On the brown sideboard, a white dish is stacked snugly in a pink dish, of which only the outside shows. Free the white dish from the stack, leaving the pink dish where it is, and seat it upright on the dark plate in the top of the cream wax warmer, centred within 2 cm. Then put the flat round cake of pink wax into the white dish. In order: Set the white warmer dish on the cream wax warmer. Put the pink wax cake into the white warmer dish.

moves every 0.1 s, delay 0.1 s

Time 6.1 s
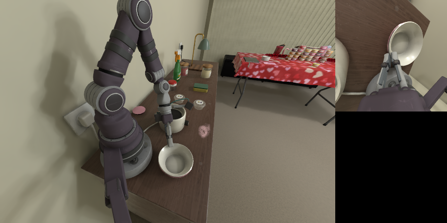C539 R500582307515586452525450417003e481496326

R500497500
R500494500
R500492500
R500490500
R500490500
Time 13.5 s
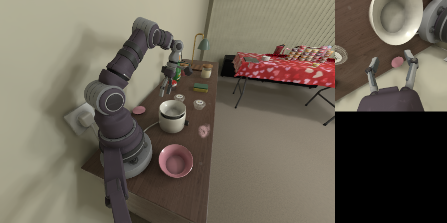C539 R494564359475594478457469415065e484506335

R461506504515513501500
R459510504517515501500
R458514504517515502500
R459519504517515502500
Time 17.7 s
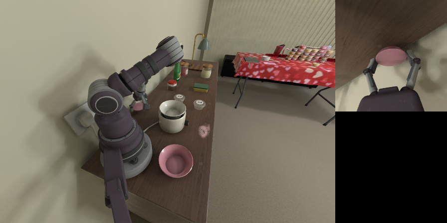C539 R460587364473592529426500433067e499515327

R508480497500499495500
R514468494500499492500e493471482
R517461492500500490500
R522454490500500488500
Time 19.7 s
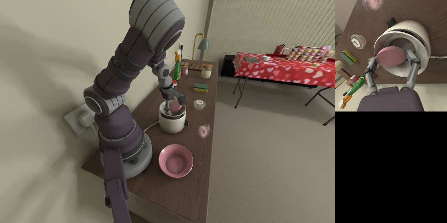C539 R506571344526592530439540431067e495499295

R500503500
hold
hold
hold
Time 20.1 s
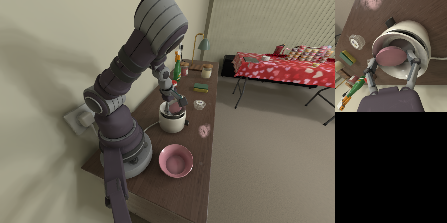C539 R506572344526592530439540431067e496500295

hold
R500500500500500500510
R500500500500500500507
hold
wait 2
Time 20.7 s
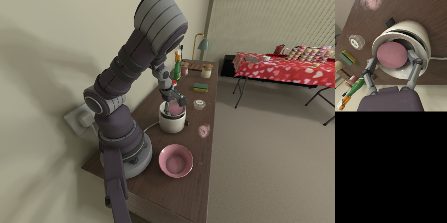C539 R506572344526592530439540431074e496500295

hold
R499498499
R498492498
R496484495
R494475493
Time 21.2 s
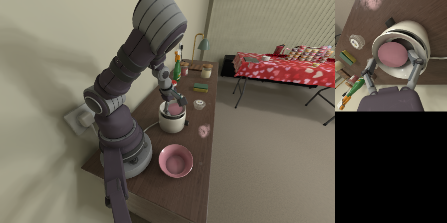C539 R505572344526592530439540431074e495500295

R492467491500500500518e480492476
R491461490e486500473
R493459491e495507475
R494461493e500508482
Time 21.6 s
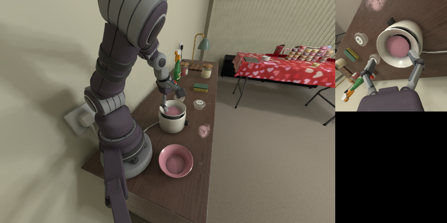C539 R503561341526592530440540431079e489496288

R495466494e503507490
R496472496e504505495
R497480497e503503499
Re502502500
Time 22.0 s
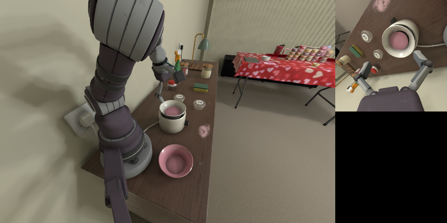C539 R501549339526592530439540431092e489499283

R499496499
R500499500
hold
hold
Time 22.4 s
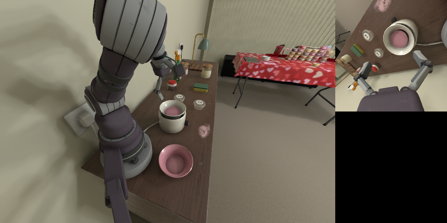C539 R500546338526592530439540431092e489499283

hold
hold
hold
hold
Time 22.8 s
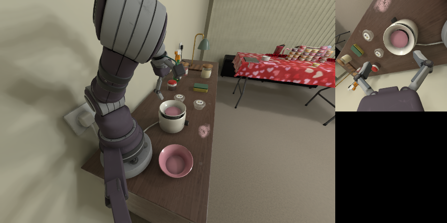C539 R501546338526592530439540431092e489499283

hold
hold
hold
hold
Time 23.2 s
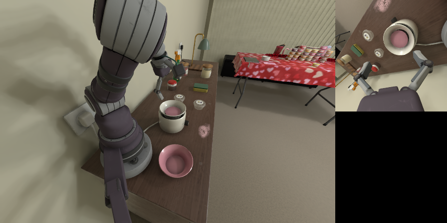C539 R501546338526592530439540431092e489499283

done
